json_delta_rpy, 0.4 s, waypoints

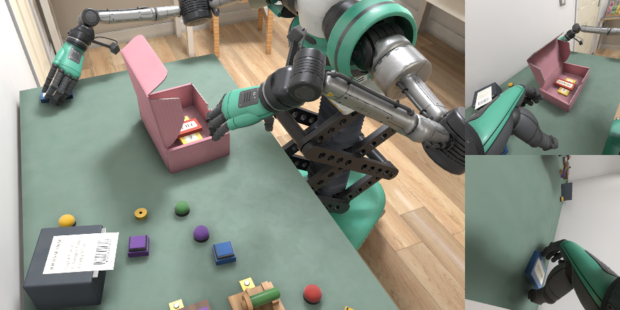R 802 -208 816, 68 -6 -73, 9 100 0, 74, tips 15 2 124, 20 91 125, 4 91 125, -12 92 122, -26 89 109. L 444 297 968, -18 -33 -92, -88 48 0, 84, tips 15 3 124, 21 -96 126, 4 -96 125, -13 -97 122, -27 -97 106. Base. Camera 701 892 1482, -27 -69 -68, -93 37 0

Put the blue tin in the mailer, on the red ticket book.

{"right": {"position": {"x": 0.2, "y": -1.2, "z": -4.0}, "rotation": {"roll": -0.2, "pitch": 0.2, "yaw": 0.0}, "grip": 0.66, "thumb": {"thumb_x": 0.0, "thumb_y": 7.5, "thumb_z": 0.0}, "index": {"index_x": 0.7, "index_y": -6.7, "index_z": -0.1}, "middle": {"middle_x": 0.0, "middle_y": -5.5, "middle_z": 0.0}, "ring": {"ring_x": 0.0, "ring_y": -5.0, "ring_z": 0.0}, "little": {"little_x": -1.0, "little_y": -4.0, "little_z": 0.0}}, "left": {"position": {"x": 0.5, "y": -0.1, "z": -0.8}, "thumb": {"thumb_x": 0.1, "thumb_y": 0.0, "thumb_z": 0.0}, "index": {"index_x": 0.0, "index_y": -0.1, "index_z": 0.0}, "middle": {"middle_x": 0.0, "middle_y": -0.2, "middle_z": 0.0}, "ring": {"ring_x": 0.0, "ring_y": -0.2, "ring_z": 0.0}}}
